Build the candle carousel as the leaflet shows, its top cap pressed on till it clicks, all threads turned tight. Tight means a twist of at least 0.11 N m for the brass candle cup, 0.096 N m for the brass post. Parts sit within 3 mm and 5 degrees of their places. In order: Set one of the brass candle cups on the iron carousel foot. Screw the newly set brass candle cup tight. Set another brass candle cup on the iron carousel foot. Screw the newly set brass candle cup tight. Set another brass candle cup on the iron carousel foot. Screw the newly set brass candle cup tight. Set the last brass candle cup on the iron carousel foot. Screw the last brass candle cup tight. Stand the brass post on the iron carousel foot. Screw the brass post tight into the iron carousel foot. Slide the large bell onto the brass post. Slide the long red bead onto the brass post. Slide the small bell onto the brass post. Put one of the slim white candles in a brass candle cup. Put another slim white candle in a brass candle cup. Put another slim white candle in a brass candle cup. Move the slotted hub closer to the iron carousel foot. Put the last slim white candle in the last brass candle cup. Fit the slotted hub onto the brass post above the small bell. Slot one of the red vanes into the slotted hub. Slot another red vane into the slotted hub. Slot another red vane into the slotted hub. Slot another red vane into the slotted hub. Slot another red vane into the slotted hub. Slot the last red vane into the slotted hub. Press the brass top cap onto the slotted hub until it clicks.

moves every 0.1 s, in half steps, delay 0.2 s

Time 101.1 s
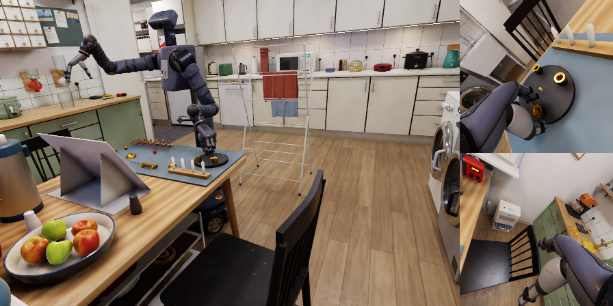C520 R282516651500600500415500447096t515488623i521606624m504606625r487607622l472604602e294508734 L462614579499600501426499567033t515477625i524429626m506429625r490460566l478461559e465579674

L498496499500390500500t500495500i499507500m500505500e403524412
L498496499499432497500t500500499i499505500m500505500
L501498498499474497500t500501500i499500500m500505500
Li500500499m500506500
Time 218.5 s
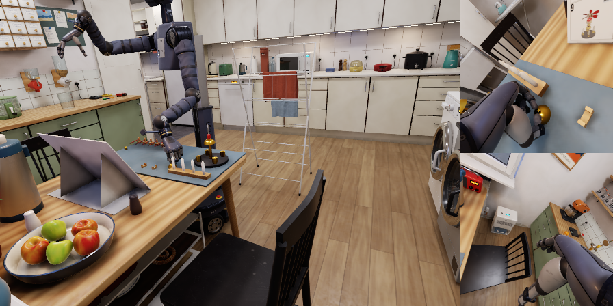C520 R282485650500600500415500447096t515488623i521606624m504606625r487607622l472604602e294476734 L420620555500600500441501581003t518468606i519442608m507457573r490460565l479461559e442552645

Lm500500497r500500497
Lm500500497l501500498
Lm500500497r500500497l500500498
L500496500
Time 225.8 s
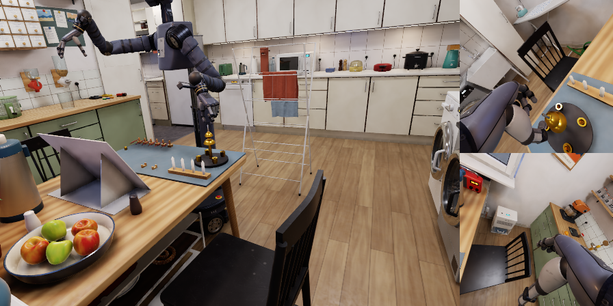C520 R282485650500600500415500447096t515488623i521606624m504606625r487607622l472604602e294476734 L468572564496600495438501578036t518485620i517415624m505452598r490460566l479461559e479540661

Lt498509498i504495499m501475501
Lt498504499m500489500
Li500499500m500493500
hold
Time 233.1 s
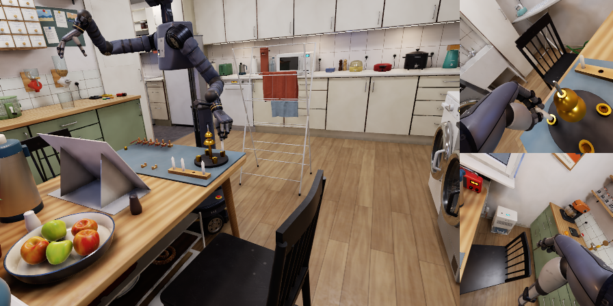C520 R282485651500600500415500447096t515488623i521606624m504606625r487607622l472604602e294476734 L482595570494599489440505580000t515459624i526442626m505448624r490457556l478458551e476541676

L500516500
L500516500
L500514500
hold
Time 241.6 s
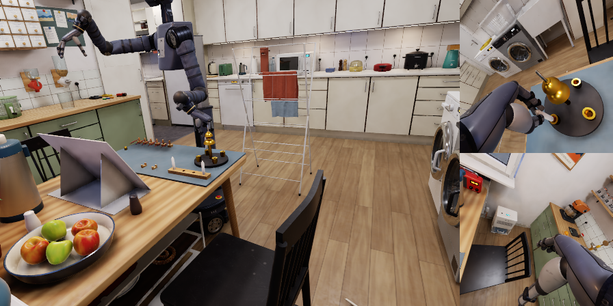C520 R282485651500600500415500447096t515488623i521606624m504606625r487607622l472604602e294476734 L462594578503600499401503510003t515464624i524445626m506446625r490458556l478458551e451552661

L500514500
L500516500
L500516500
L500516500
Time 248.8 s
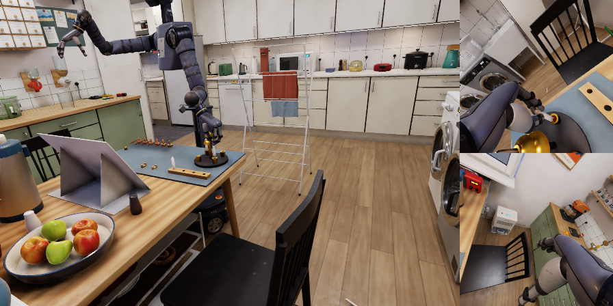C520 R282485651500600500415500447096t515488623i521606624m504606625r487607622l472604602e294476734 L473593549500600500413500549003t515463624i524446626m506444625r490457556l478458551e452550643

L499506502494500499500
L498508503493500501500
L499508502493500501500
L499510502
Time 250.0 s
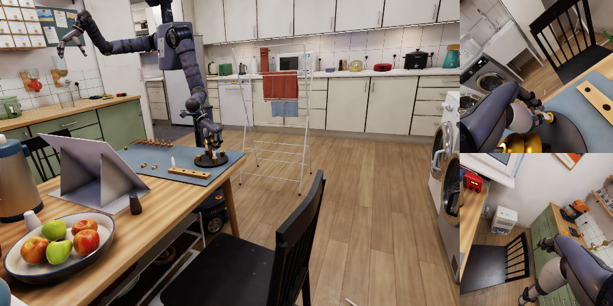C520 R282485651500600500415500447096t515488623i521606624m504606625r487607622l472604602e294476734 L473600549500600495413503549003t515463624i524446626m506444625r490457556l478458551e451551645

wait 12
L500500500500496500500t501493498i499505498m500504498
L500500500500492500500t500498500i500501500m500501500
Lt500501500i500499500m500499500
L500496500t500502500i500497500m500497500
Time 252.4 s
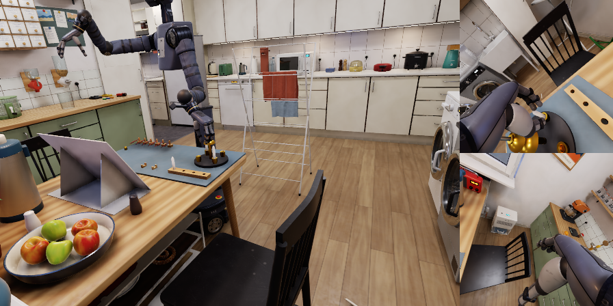C520 R282485651500600500415500447096t515488623i521606624m504606625r487607622l472604602e294476734 L461589546500600496420503560022t515471624i524434626m506434625r490459560l478460555e450551644

L402508478503542499500r500500502
L410512477503540499500l501500501
L426518482503532499500l501500501
L443524487502524501500r500501501
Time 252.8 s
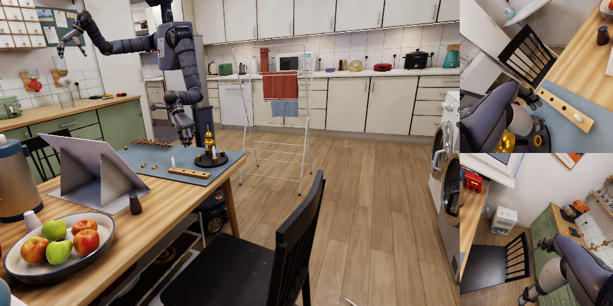C520 R282485650500600500415500447096t515488623i521606624m504606625r487607622l472604602e294476734 L439590542500600499443501582022t515472624i524434626m506434625r490459564l478460558e446550641

L467534493
L484536496499504502500
L496524500
hold
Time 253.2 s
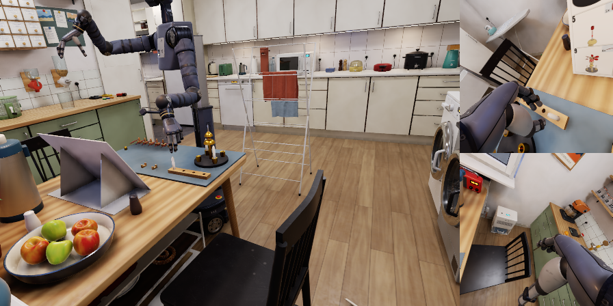C520 R282485650500600500415500447096t515488623i521606624m504606625r487607622l472604602e294476734 L426595539500600500458500591022t515472624i524434626m506434625r490460566l479461559e444550637

hold
hold
hold
hold
L501514498
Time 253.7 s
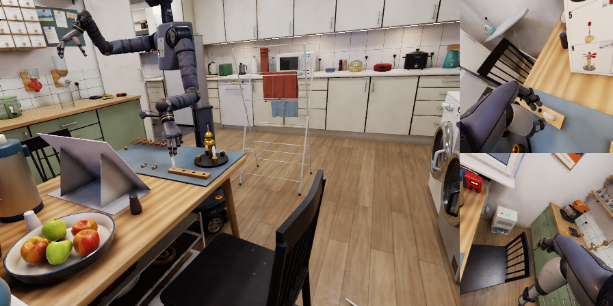C520 R282485651500600500415500447096t515488623i521606624m504606625r487607622l472604602e294476734 L426598539500600500458500591022t515472624i524434626m506434625r490460566l479460559e443550638

L499528497
L499534497
L500530500t500496500i500506499m500504500
L500520500t500495500i500507499m500505500
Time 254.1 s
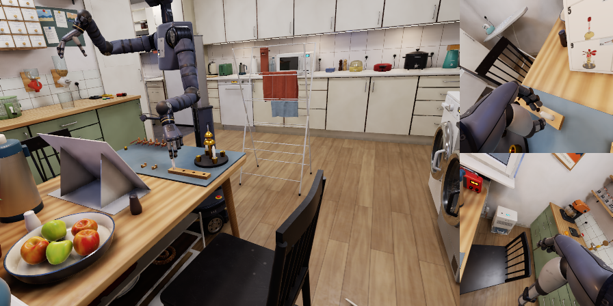C520 R282485651500600500415500447096t515488623i521606624m504606625r487607622l472604602e294476734 L426602538500600500458500591022t515472624i524434626m506434625r490460566l479460559e443550637

L500512500t500495500i500506500m500505500
Lt500495500i500504500m500505500
Lt500496500i500505500m500505500
Lt500495500i500505500m500505500
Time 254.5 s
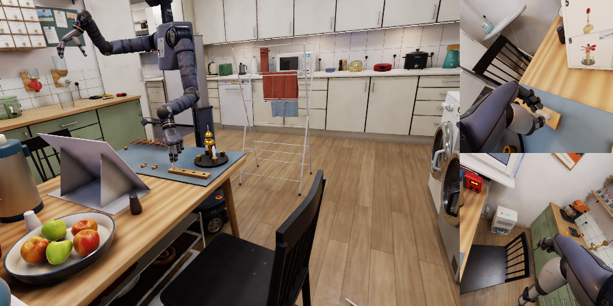C520 R282485650500600500415500447096t515488623i521606624m504606625r487607622l472604602e294476734 L426606538500600500458500591012t515467624i524441625m506440625r490460566l479460559e442550637

Lt500500499i500502500m500505500
Lt500498500m500501500
Lt501493498i499503499m500502499
Lt501488497i499505498m500503498r500500497l500500498
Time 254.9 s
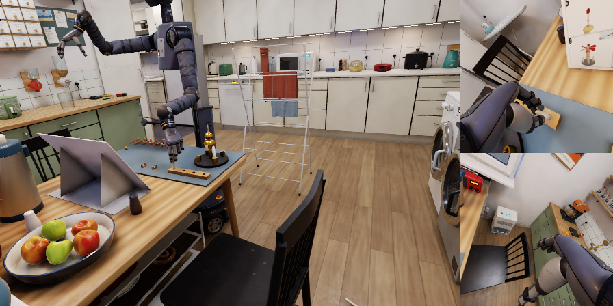C520 R282485651500600500415500447096t515488623i521606624m504606625r487607622l472604602e294476734 L426606538500600500458500591006t515466625i524444626m506444626r490460566l479460559e442550637

Lt501490497
Li499506498m500504498r500500497l501500497
Lt501490497r500500497
Ll501499498
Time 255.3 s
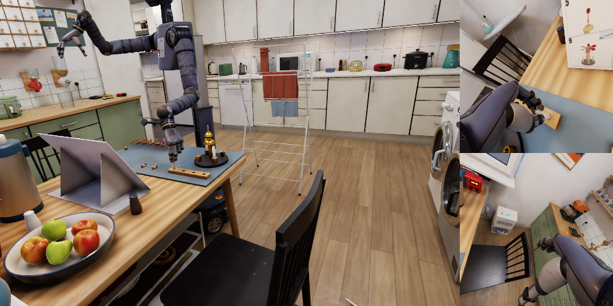C520 R282485650500600500415500447096t515488623i521606624m504606625r487607622l472604602e294476734 L426606538500600500458500591004t515464625i524445626m507444625r490460563l479460557e442550637

Lm499505498r500500497l500500498
L500486500l500500498
L500464500r500499497l500500498e512498500
L511446509500508500500t501489497l500499498
L532438525500522500500r500499498l500499498
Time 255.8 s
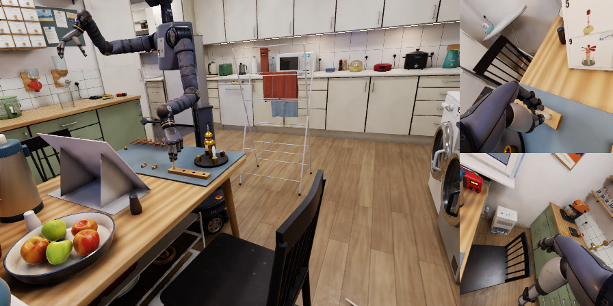C520 R282485650500600500415500447096t515488623i521606624m504606625r487607622l472604602e294476734 L426604538500600500458500591004t515463625i524445626m506445625r490460560l479460554e442550637

L555444542500536500500t501489496i498506498r500499498
L571456553500546500500t501488496m500505497l500499499
L577468559500552500500r499499499l500499499
L579474560502554501500i499507497r499499499
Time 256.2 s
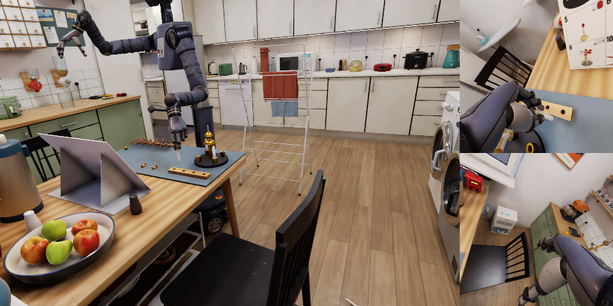C520 R281485650500600500415500447096t515488623i521606624m504606625r487607622l472604602e294476734 L434592544500600499476501597003t515463624i524445626m506445625r490459557l478459552e454549642

L569484552502548501500r500498499
L554498539500538500500
L536516527500524500500
L519530515
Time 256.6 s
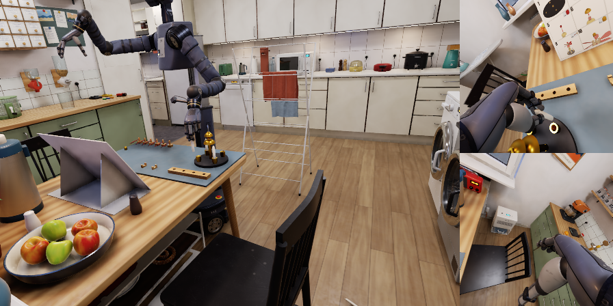C520 R282485651500600500415500447096t515488623i521606624m504606625r487607622l472604602e294476734 L449588555500600500512500599003t515463624i525445625m506445625r490457556l478458551e479540654

L508530507502502501500
L502516501
hold
hold
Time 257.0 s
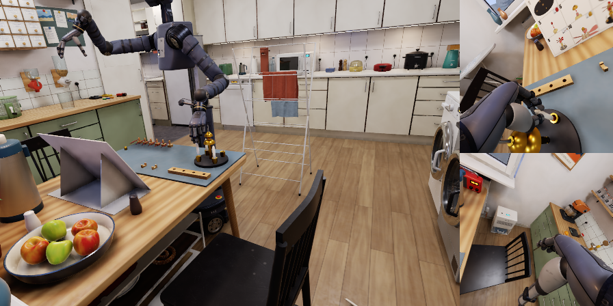C520 R282485650500600500415500447096t515488623i521606624m504606625r487607622l472604602e294476734 L453593558500600500520500598003t515463624i525445625m506445625r490457556l478458551e485536657

hold
R500500500 L499506502495500502500
L498512503490500501500
L500516504493500501500
L499516502
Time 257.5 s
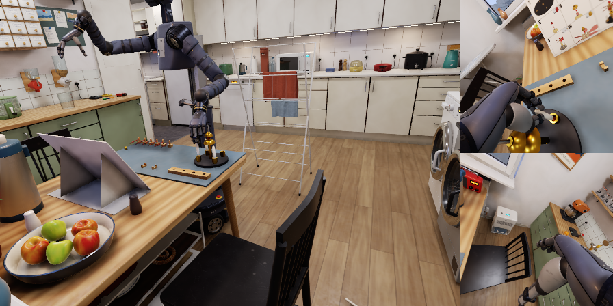C520 R282485651500600500415500447096t515488623i521606624m504606625r487607622l472604602e294476734 L453593558500600499520501598003t515463624i525445625m506445625r490457556l478458551e484537657

L500516500
L500516500
L500516500
L500516500
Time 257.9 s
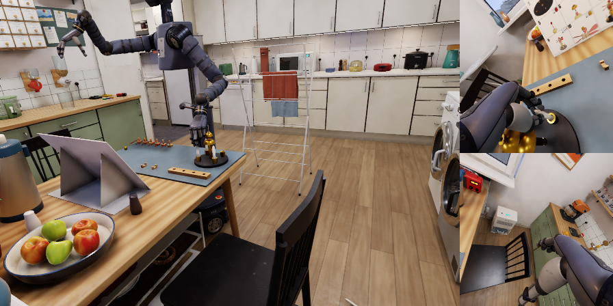C520 R282485651500600500415500447096t515488623i521606624m504606625r487607622l472604602e294476734 L453597559499600496520504598003t515463624i525445625m506445625r490457556l478458551e483538659

hold
hold
hold
L500500500500496500500t500491497i498505498m500504498
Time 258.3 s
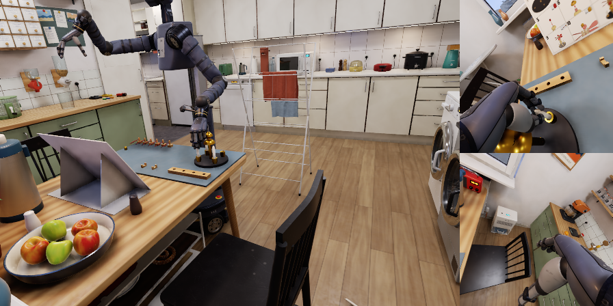C520 R282485650500600500415500447096t515488623i521606624m504606625r487607622l472604602e294476734 L453600558499600496520504598003t515463624i525445625m506445625r490457556l478458551e482538659

L500500500500494500500t500497499i499502499m500501499
Lt500501500i500499500m500499500
L499496502500498500500t500502500i500498500m500498500
L496474503t500503500i500497500m500497500
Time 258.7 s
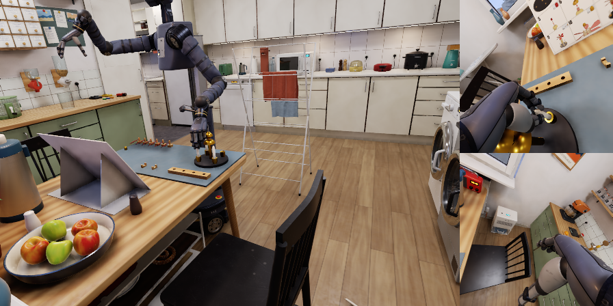C520 R282485650500600500415500447096t515488623i521606624m504606625r487607622l472604602e294476734 L453600558499600496517504598004t515463624i524445625m506444625r490457556l478458551e481539660

L487450502t501500500i500500499m500500499
L453448511500506500500t500504500i500495500m500496500
L416462520500512500500t500512500i500487500m500487500r500501502l500500503
R499500502 L393478523501516498500t500520500i500479501m500479501r500502506l501502505
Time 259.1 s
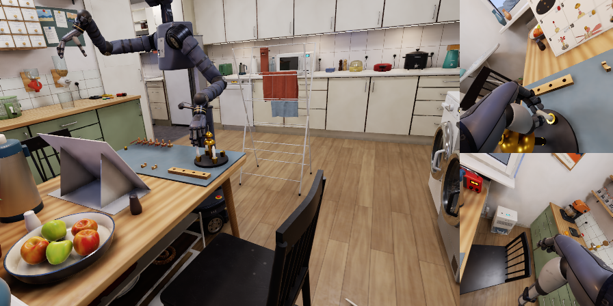C520 R282485650500600500415500447096t515488623i521606624m504606625r487607622l472604602e294476734 L451595559499600496516505599009t515466625i524442625m506442625r490457556l478458551e481539660

L388488525503516499500t500525500i500475501m500480501r500502504l500501503
L388494525502516501500t500520500i499480500m500480500r500502506l501502505
L390496526502516501500r500501505
L390496526502516501500
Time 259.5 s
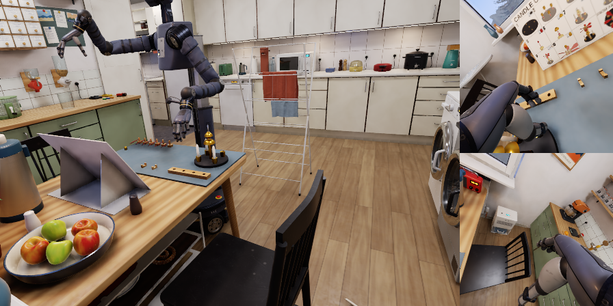C520 R282485651500600500415500447096t515488623i521606624m504606625r487607622l472604602e294476734 L431589564500600496526504596048t515484625i525421626m506422626r490459560l478460555e476542660

L388496525500516500500l500500502
L388498525500516500500r500500501
L388500525503516499500
L390502526503516499500e446516474
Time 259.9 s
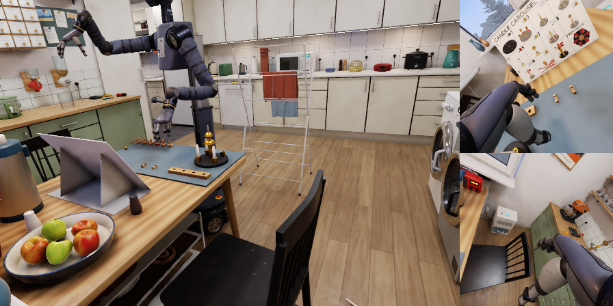C520 R282485651500600500415500447096t515488623i521606624m504606625r487607622l472604602e294476734 L408588569499600497537503593072t515496625i524410625m506410625r490460565l479461559e466548657

L389502523500516500500e461508460
L391504524500514500500e458506461
L391506524502514501500
L390508526502516501500
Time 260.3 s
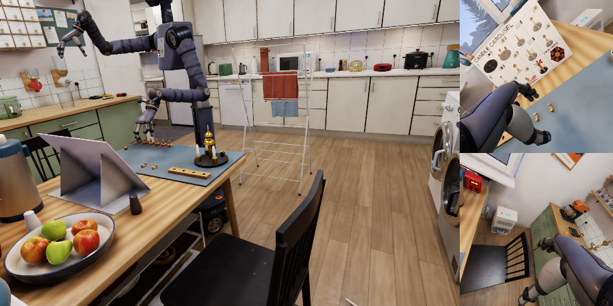C520 R282485651500600500415500447096t515488623i521606624m504606625r487607622l472604602e294476734 L384588575500600498548502588072t515497625i524410625m506410625r490460566l479461560e455551651

L389508527502516501500e443502462
L389510527500516500500e443498459
L392512522500516500500e432496469
L391512524502516501500e431490464
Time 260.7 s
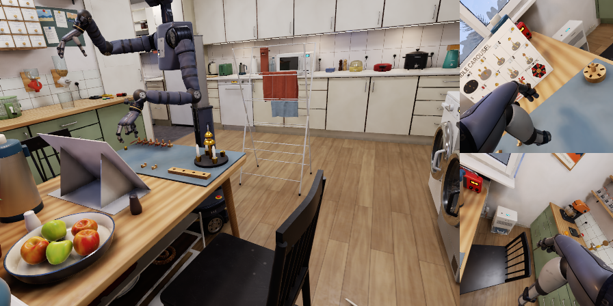C520 R282485651500600500415500447096t515488623i521606624m504606625r487607622l472604602e294476734 L360590581500600499557501582072t515497625i524410625m506410625r490460566l479461560e442552645

L390512526502516501500e430486466
L395514524500516500500e431482464
L401518523500516500500e434480463
L420522517502512501500e446478461
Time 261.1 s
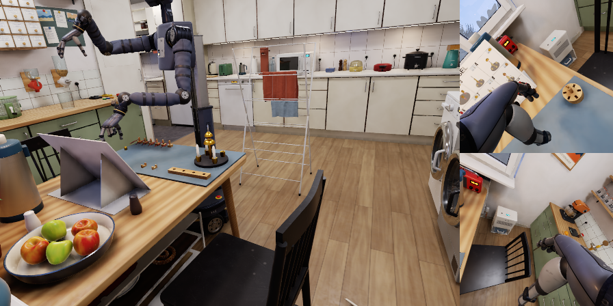C520 R282485650500600500415500447096t515488623i521606624m504606625r487607622l472604602e294476734 L337593586500600499567500575072t515497625i524410625m506410625r490460566l479461560e427550637

L439526514502508501500e456480476
L461530508e468486491
L478534506e481492494
L492524502
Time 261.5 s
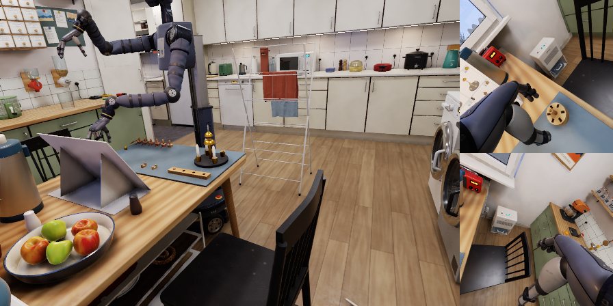C520 R282485651500600500415500447096t515488623i521606624m504606625r487607622l472604602e294476734 L319597591501600500573499568072t515497625i524410625m506410625r490460566l479461560e414546631

hold
hold
hold
hold
